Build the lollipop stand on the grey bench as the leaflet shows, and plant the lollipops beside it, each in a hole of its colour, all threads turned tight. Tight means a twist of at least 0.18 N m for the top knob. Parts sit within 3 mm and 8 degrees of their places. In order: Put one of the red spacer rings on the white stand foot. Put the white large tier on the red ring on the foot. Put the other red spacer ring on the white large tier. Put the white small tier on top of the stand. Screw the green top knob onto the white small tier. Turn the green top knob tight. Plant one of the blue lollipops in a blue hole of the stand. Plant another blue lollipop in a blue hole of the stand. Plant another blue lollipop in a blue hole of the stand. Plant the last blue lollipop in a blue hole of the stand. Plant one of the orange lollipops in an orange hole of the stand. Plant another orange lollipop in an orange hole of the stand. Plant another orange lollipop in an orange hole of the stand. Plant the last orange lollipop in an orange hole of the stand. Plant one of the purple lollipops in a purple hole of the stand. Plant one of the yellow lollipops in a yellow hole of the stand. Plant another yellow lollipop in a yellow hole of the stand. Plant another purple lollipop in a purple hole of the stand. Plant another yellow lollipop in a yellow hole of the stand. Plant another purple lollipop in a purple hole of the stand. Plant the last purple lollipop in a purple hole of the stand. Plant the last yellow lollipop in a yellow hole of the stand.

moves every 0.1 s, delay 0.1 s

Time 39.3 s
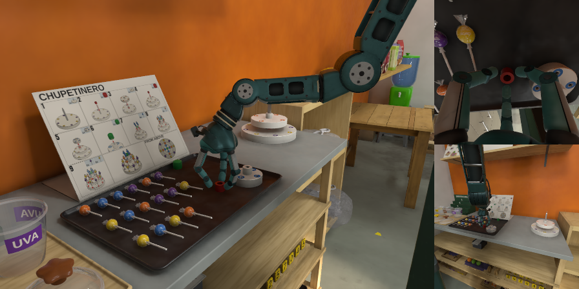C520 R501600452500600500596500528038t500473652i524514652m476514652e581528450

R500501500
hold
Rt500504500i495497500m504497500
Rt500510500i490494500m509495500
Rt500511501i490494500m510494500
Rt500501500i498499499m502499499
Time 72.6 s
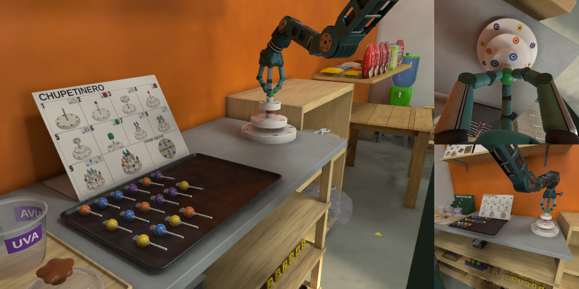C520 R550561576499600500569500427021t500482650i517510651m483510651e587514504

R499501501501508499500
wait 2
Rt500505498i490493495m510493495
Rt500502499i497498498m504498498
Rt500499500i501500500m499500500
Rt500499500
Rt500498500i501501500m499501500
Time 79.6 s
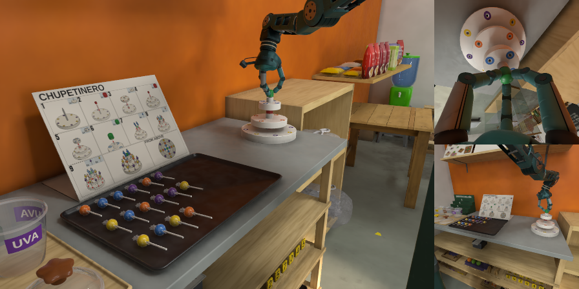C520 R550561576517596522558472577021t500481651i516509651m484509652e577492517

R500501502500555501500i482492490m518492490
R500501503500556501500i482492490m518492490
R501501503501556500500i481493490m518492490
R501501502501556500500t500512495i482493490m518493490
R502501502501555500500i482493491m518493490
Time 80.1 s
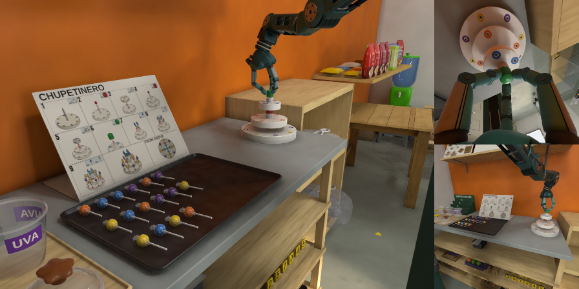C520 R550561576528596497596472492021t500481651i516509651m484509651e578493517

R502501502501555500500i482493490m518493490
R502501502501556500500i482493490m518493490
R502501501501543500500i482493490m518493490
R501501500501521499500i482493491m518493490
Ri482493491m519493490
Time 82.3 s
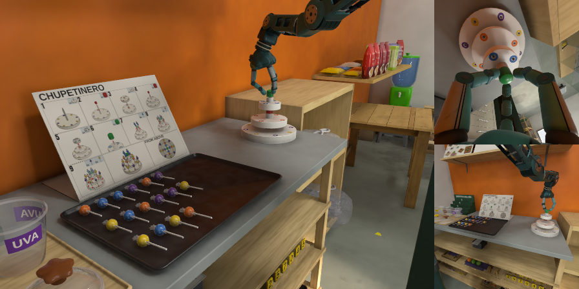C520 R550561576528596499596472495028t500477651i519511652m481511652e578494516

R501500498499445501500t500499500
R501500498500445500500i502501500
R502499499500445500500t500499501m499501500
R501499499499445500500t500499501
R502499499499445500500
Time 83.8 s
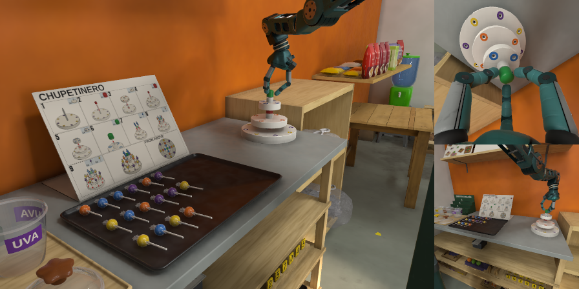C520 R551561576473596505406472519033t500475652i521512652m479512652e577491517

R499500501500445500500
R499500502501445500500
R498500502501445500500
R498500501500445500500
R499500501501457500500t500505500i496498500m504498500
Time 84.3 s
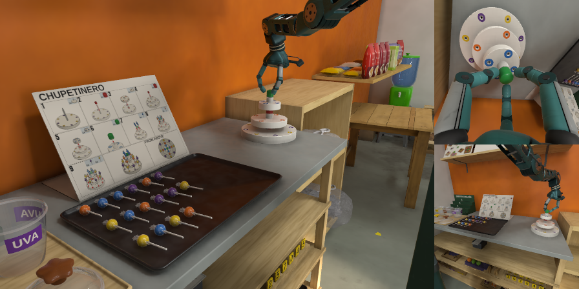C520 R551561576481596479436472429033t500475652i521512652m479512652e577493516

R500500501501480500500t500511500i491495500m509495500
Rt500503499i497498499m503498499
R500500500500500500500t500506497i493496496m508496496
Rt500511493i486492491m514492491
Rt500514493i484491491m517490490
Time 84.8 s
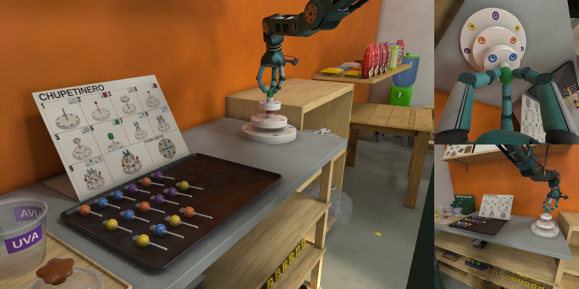C520 R551561577491596474468473409024t500479652i517510652m482510652e577494516

R500499499500512500500t500513494
R501499499500534501500t500512494
R502500498500550501500
R502500498500555500500
R501500498499556500500
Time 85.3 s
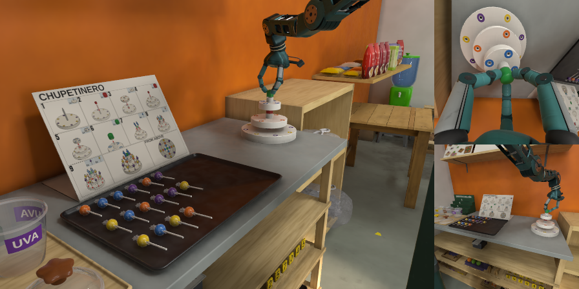C520 R551562577478596483426472438021t500481651i517510651m484509651e578494516

R500500498499556500500
R500500498499555500500
R499499498500555500500
R499499498500555500500
R498500498499555500500
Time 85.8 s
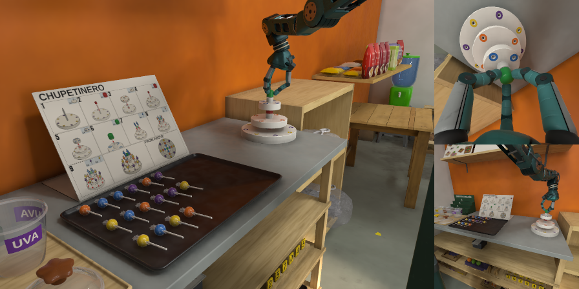C520 R551562576474596510410472532021t500481651i517510651m484509651e577492517

R498500499499555501500
R498500499500555501500
R498500500500556501500
R498500500500556501500
R498500501500555501500
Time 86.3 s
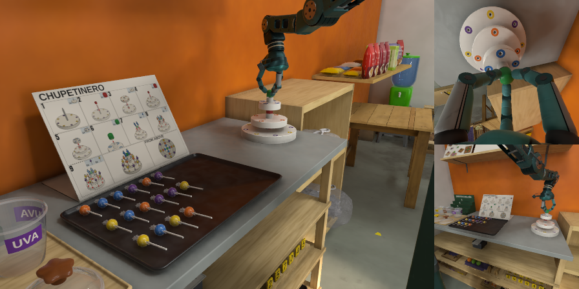C520 R551562576495596527481472594021t500481651i517510651m484509651e577491517

R498500501500555501500
R498500502500556501500
R498500502500556501500
R499500502501543502500
R500500501501521502500
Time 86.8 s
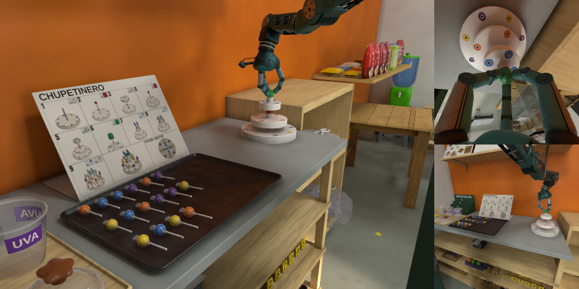C520 R550562576520596520564472572021t500481651i517510651m484509651e577491517

R500500501501506501500
hold
hold
R500500502500523500500i485490492m515491492
R500500503500546500500i485490492
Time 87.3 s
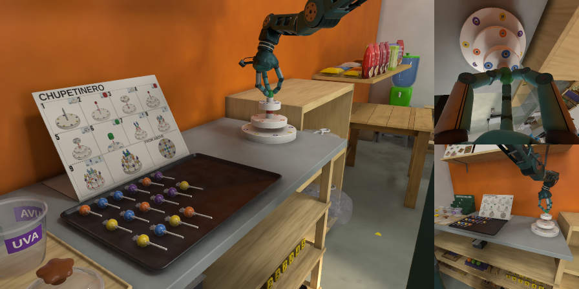C520 R550562576522596516579472555021t500481651i517510651m484509651e578493517

R500500503500555500500t500512495i485490492
R501500503501555500500i485490492
R501500502501556500500i485490492
R502500502501556500500i486490491
R502500502500555500500i485490491
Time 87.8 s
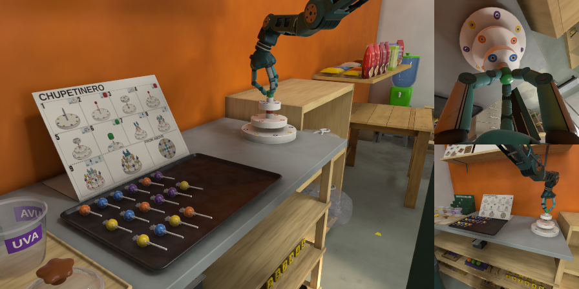C520 R550562576525596489588472462021t500480651i517510651m484509651e578494516

R502500502500551500500i485490491
R501500501501533500500i486490491m515491491
Ri486490491m515490491
Ri486490491m515490491
Ri486490491m515490491
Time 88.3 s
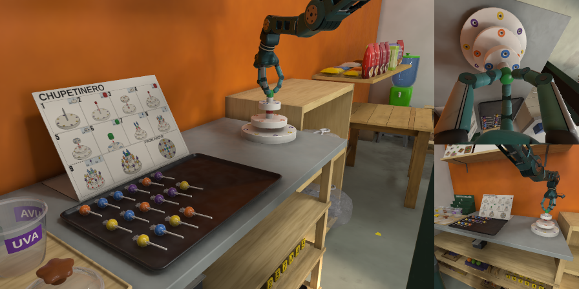C520 R550562577514596477552473419021t500481651i516510651m484509651e578495516

Rt500509496i489492494m511493494
Rt500503499i496497498m504497498
Rt500499500i501500500m499500500
Rt500499500
Rt500498500i501501500m499501500
Rm499501500
Ri501501500
hold
R500500500500497500500
R500499499500477500500t500498500m498501500
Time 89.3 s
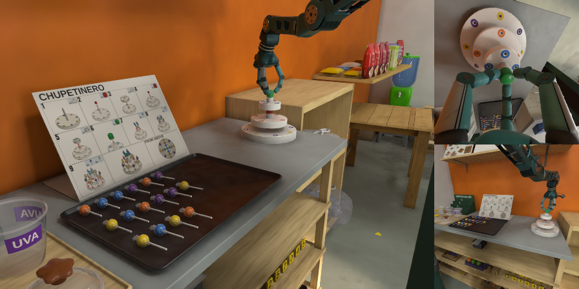C520 R550562577515596477553473419028t500478652i519511651m481511652e578494516

R500499498500456499500i502501501
R499500498500447500500
R499499498500445500500m499501501
R500499499500445500500t500499501
R500500499499445500500
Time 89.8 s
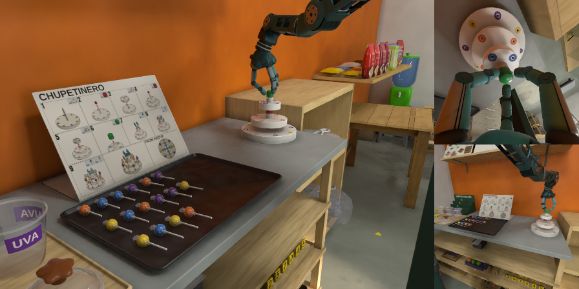C520 R550561576528596496595472485032t500476652i521512652m479512652e578495516

R501500498499445500500
R501500498500445500500
R501500498500445500500
R501499499499445500500i501501500
R502499499499445500500
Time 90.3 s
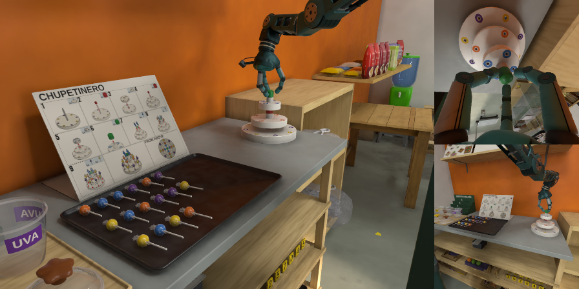C520 R550561576520596520569472567033t500475653i521512652m479512653e578493517

R502499499500445500500
R502501499500445500500
R502500500500445499500
R502499500500444499500
R501500500500444499500
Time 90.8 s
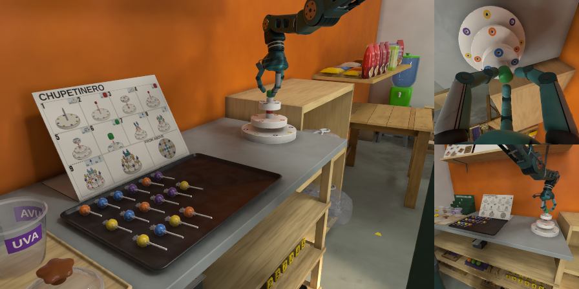C520 R551561576491596527468472590033t500475653i522513652m479512653e577492517

R501500501500445500500
R500500501500445500500
R500500501500445499500
R500500501500445499500
R500500502500445499500
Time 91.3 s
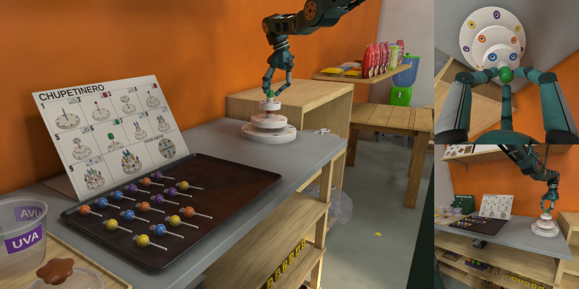C520 R551561576473596508408472528033t500475653i522513652m479512653e577492517

R499500502500445500500
R499500502500444500500
R499500502501445500500
R498500501501445500500
R498500501501449500500t500503500i498499500m503498500
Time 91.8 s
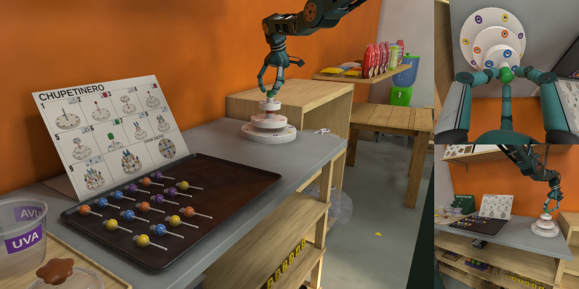C520 R551561577481596479436472429033t500475653i522513652m479512653e577493517

R499500501501468500500t500509500i493496500m508496500
Rt500506500i491495500m505497500
Rt500506500i496498500m505497500
R500500499500500500500t500504498i497498498m505497497
Rt500510495i491495494m512493493
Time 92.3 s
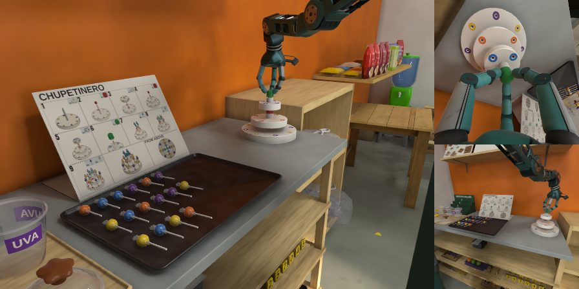C520 R551561577491596475468473409024t500480654i518510653m482510654e578494516

R500501499499504500500t500513493i487492492m516491491
R501501499499523500500t500513494
R502501498500544500500i487492493
R502500497500553500500i486492493m516491492
R501500497500555500500t500514493i484491491m518490490
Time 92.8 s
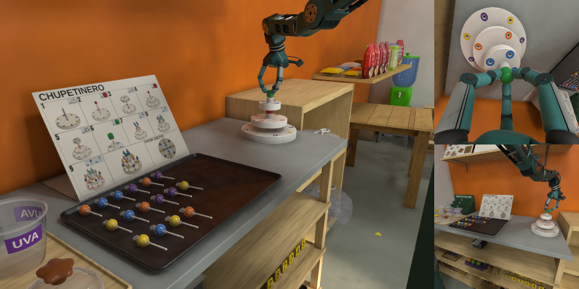C520 R551561577480596481433473431022t500481652i517510652m484509652e577494516

R501501497499556500500t500516492i482490490m520489488
R500501497499555500500m519489489
R499500498500555500500
R499500498500555500500t500515493
R498500498499555501500
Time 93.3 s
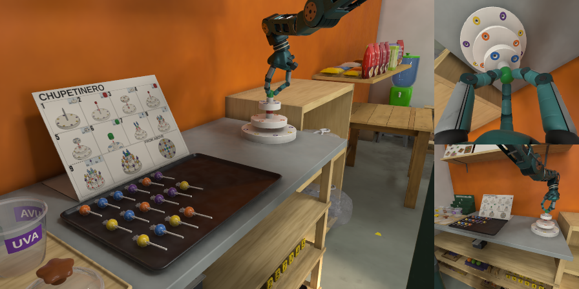C520 R551561576473596508407472523021t500481652i517510652m484509652e577493517

R498500499499555501500
R497500499500555501500
R497500500500555501500
R497500501500555501500
R497500501500555501500
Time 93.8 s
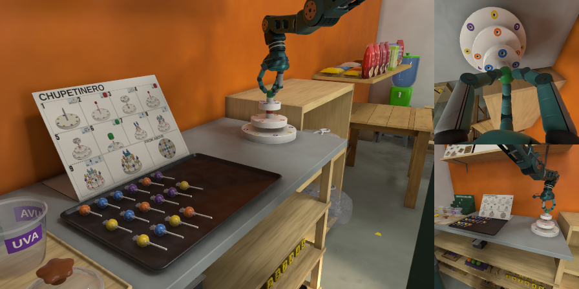C520 R551561576492596527471472592021t500481652i517510652m484509652e577492517

R498500502500555501500
R498500502500556501500
R498500503501556501500
R499501503501551501500
R500500502500532501500
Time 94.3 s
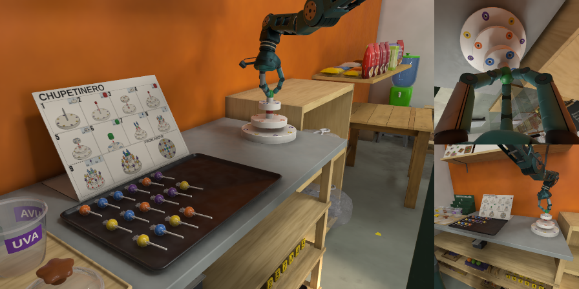C520 R550562576519596520564472572021t500481652i517510652m484509652e577492517

R501500502500512500500
hold
R501500501
R501501501501503500500
R501501502501523500500
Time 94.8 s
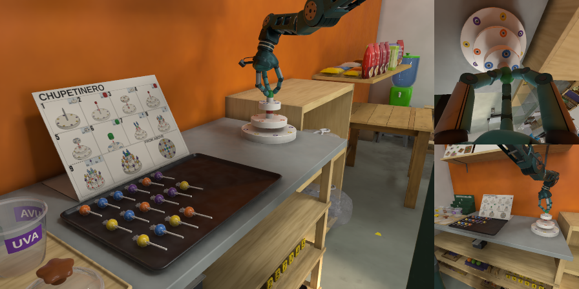C520 R550562576522596516577473558021t500481652i517510652m484509652e578492517

R500500503500543500500
R501501504500553500500
R501501503500555499500
R502500503501556499500
R503501503501556500500
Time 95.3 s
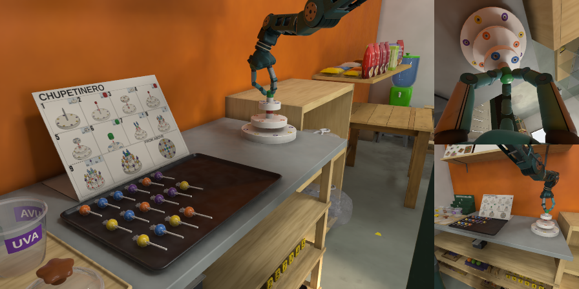C520 R550562576527596497596472492021t500481652i517510652m484509652e578493517

R503501502501556500500
R503500502501551499500
R502501501500532499500
hold
R501500500501502499500
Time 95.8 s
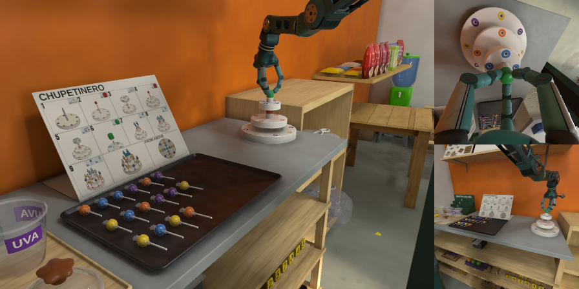C520 R550562577514596476552473419021t500481652i517510652m484509652e578494516

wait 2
Rt500511495i486492493m515491492
Rt500504499i495497498m505497498
Rt500499500i501500500m499500500
Rt500499500
R501501500t500499500i502501500m499501500
Rt500498500i502501500m498501500
Rt500496500i503502500m497502500
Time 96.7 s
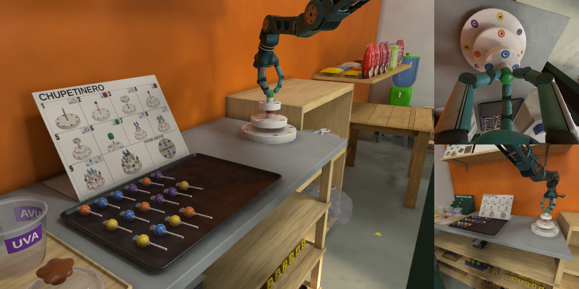C520 R550562577515596477552473419026t500479653i519511652m482511653e578495516

Rt500496499i502501500m497502499
hold
Rt500499500m499501500
R499500499500496500500
R499499499499477500500i501500500
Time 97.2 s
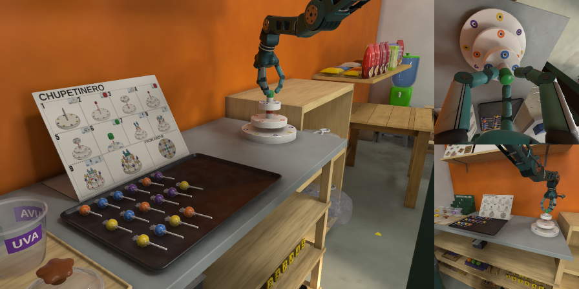C520 R550562577515596477552473419033t500475652i521512652m478513652e578495516

R499499498499457500500
R499499499500447500500
R499500498500445500500
R500499498500444501500
R500500498500444501500
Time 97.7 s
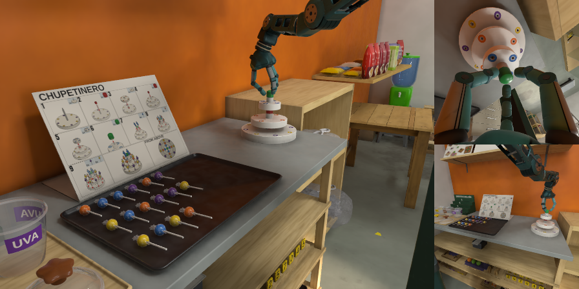C520 R550561576527596493593472475033t500475652i522512652m478513652e578494516

R501500498500445500500
R501500498500445500500
R501500499499445500500
R502500499499445499500
R502499499500445499500
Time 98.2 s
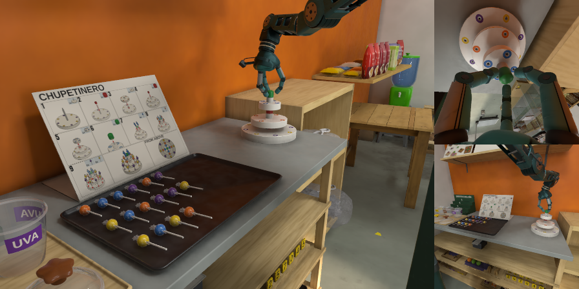C520 R550562576517596521561472574033t500475652i522512652m478513652e578493517

R502500499500445500500
R502500499500445500500
R502499500500445500500
R502500500499445499500
R501499501500445499500
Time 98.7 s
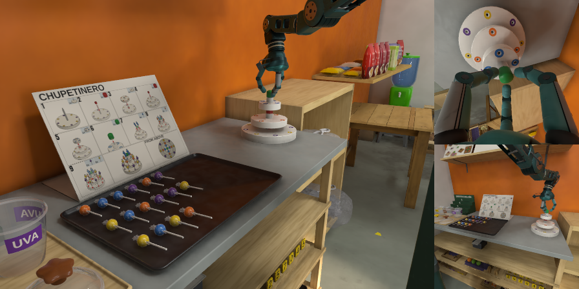C520 R551562576493596527477472593033t500475652i522512652m478513652e578492517

R500500501500445500500
R500500501500445500500
R501500501500445499500
R500500501500445499500
R499500501500445500500
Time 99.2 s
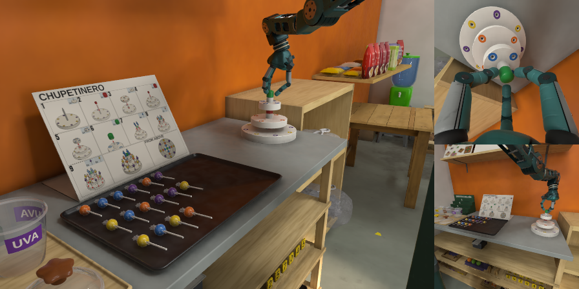C520 R551561576473596505406472519033t500475652i522512652m478513652e577491517

R499500502501445500500
R500500502501445500500
R499500501500445500500
R498500501500445500500
R498500502501449500500t500503500i498499500m502499500
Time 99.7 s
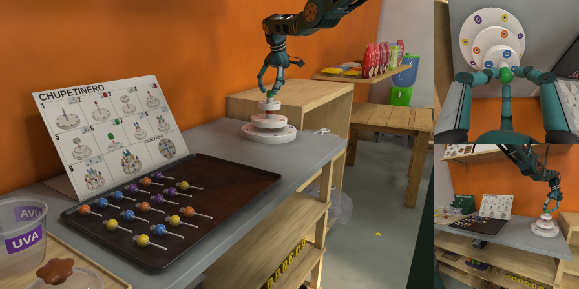C520 R551561576481596479436472429033t500475652i522512652m478513652e577493516

R499500501501468500500t500508500i494496500m507496500
R500500500501488500500t500504500i498499500m503498500
Rt500505498i494496498m507496497
Rt500509495i489494494m512493493
Rt500514493i482490490m518490489
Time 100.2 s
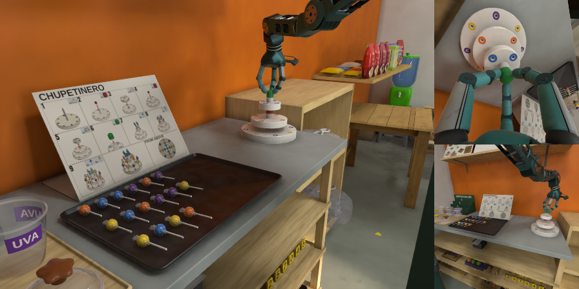C520 R551561577491596474468473409024t500480652i517510652m482510652e578494516

Ri484491491m517490490
hold
Rt500510495i487493493m514492493
Rt500508497i490494495m511494495
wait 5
R500499499
hold
hold
R501500499499523500500
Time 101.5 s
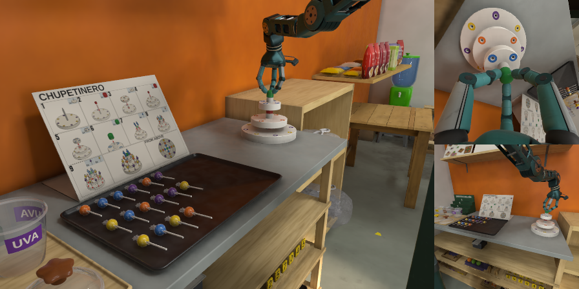C520 R551561577491596474468473409022t500480652i516510651m483510652e578495515

R502500498499546500500
R502500497500555500500t500509496i489493495m512492494
R501500497500555500500t500511495i487492493m514491493
R501500497500555500500t500512494i486491492m515490491
R500500497500555500500t500513494i485491491m516490491
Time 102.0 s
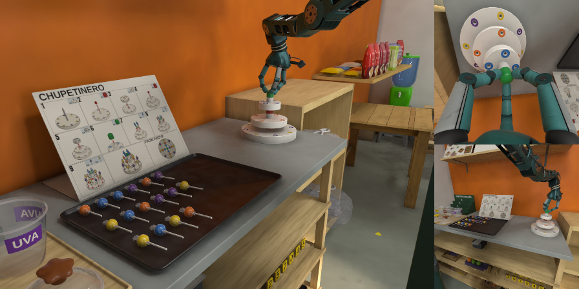C520 R551562576475596488415472455022t500481652i516509651m483510652e577494516

R500500497499555500500i485491491m516490490
R499500498499555500500i485491491m516490490
R499500498499555500500
R498500498500555500500i485490491m516490491
R498500499500555501500
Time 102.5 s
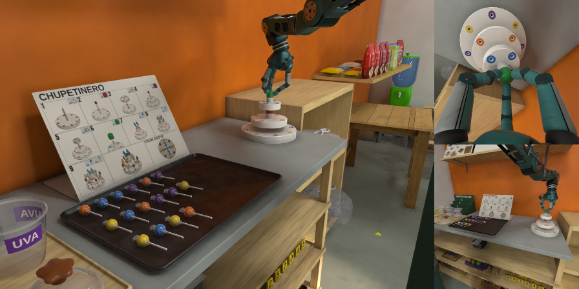C520 R551562576477596515418472550021t500481651i516509651m484510651e577492517

R498500500500555501500
R498500500500555501500
R498500501500555500500
R498500501500555500500
R499500502500555501500
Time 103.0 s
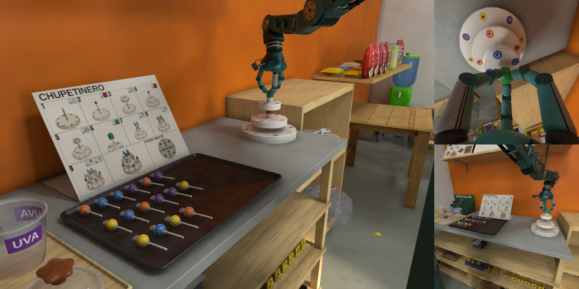C520 R550562576501596528501472596021t500481651i516509651m484510651e577491517

R499500502500556501500i485490491m516489491
R500500502501556501500m516489491
R500500503501555500500i485490491m515489491
R501500503500555500500i485490491m515489491
R501500503500555500500i485490491m515489491
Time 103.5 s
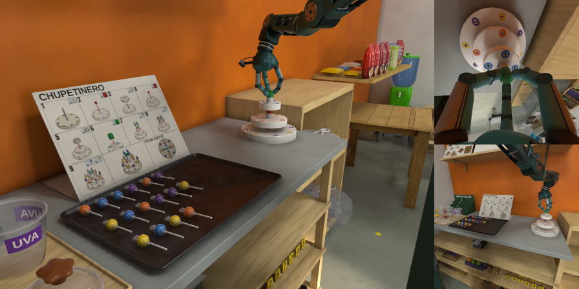C520 R550562576524596514583472548021t500481651i516509651m484509651e578492517

R502500502501556500500i485490491m515489491
R502500502501555500500i485490491m515489491
R503500502501555499500i485490491m515489491
R503500501501555499500i485490491m515489491
R503500501501551499500i485490491m515489491
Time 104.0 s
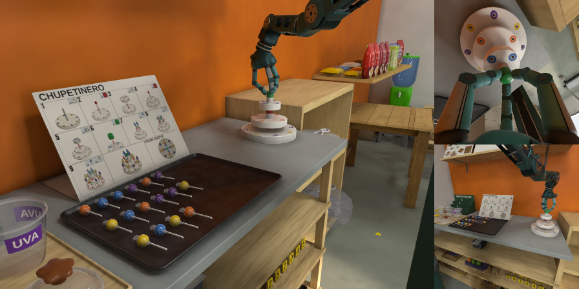C520 R550562576524596486584473454021t500481651i516509651m484509651e578494516

R502500501501533499500i485490491m515489491
R502500500i485490491m515489491
Rt500510496i488491494m512491493
Rt500508497i491493495m510492495
Rt500507497i492494496m508494496
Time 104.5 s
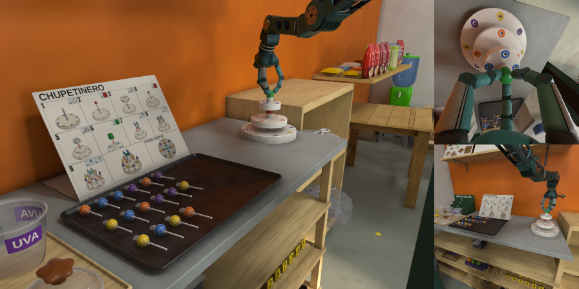C520 R550562577514596477552473419021t500481651i516509651m484510651e578495516

Rt500502499i497498499m503498499
Rt500500499i500500499m500500499
Rt500499500i501501500m499500500
Rt500499500i501501500m499501500
Rt500498500i502501500m498501500
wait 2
R500500500500497500500
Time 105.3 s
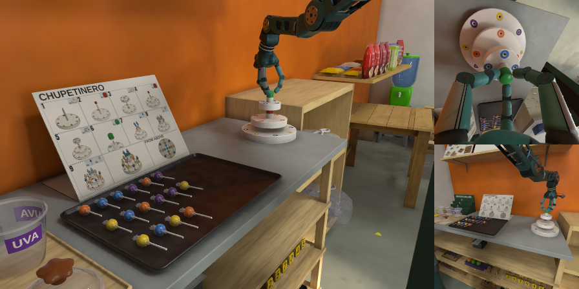C520 R550562577515596477552473419028t500477652i519511651m481511652e578495516

R499499499499478500500
R498499498499457500500
R498499498500446500500
R499500498500444501500
R500499498500445501500
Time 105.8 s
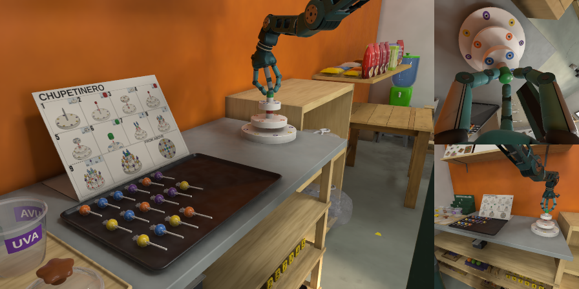C520 R550562576525596488586472457029t500476652i519511651m480511652e578494516

R501499498500445500500
R501500498500445500500
R501500498499445500500
R501500498499445500500
R502500499500445500500
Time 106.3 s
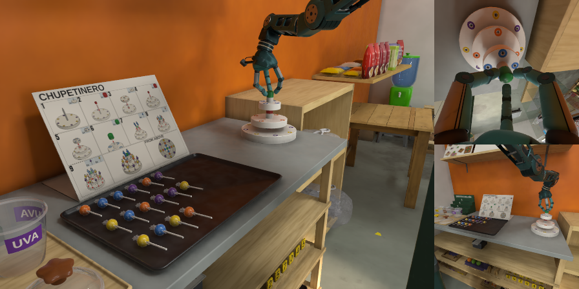C520 R550561576523596515581472552029t500477652i519511651m480511652e578494516

R502499499500445500500i501500500m499501500
R502499499500445499500t500499500
R501499500500445499500
R501500500500445500500i501501501
R502500500499445500500t500499501
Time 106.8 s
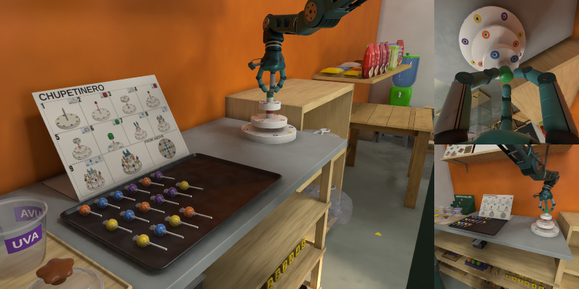C520 R551561576499596528497472596031t500476652i520512651m479512652e577492517

R502500500499445499500i502501501m499501501
R501499501500445499500
R500500501500445500500
R500501501500445500500
R500500501500445500500
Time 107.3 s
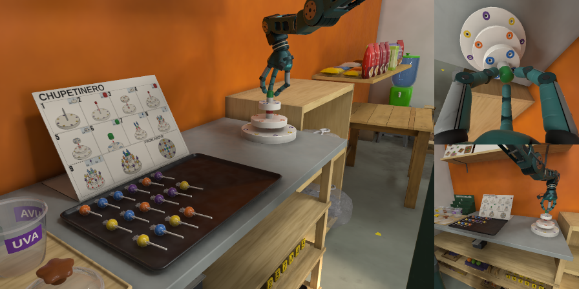C520 R551561576475596513416472547034t500475653i522513652m478513653e577491517

R500500501501444500500
R499500502501444500500
R499500502501445499500
R498499502500445499500
R498500501500445500500
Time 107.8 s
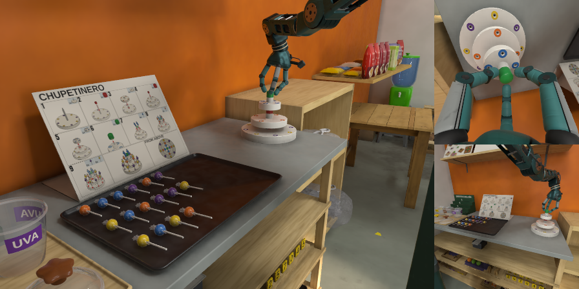C520 R551561576476596486417472452034t500475653i522513652m478513653e577493516

R498500501501449500500t500503500i498499500m503498500
R500501501501468500500t500509500i493496500m508495500
Rt500502499i498499499m503498499
R500500500t500508496i489494495m511494494
Rt500515492i482490489m519489488
